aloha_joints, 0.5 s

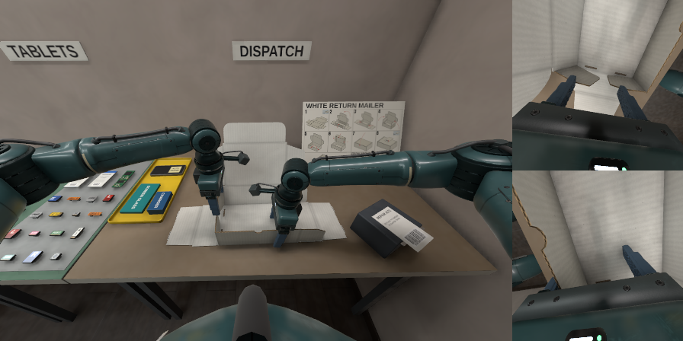R joints 90 31 -105 106 89 -67 -17, 410 -65 837, -2 16 -99, 100 2 -1, 87. L joints 89 32 -90 99 88 -89 -22, 462 106 911, 2 -1 -100, -100 -2 -2, 76. Torso joints 348. Base. Head -1 38. Camera 112 -1 1289, 79 -1 -61, -2 -100 0
[1.557, 0.554, -1.571, 1.723, 1.543, -1.552, -0.385, 0.69, 1.574, 0.544, -1.841, 1.855, 1.560, -1.166, -0.291, 0.79, 0.348, 0.000, 0.000, 0.000, -0.017, 0.663]

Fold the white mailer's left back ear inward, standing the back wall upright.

[1.519, 0.569, -1.586, 1.769, 1.529, -1.534, -0.345, 0.62, 1.553, 0.535, -1.843, 1.814, 1.589, -1.167, -0.330, 0.80, 0.347, 0.000, 0.000, 0.000, -0.017, 0.663]
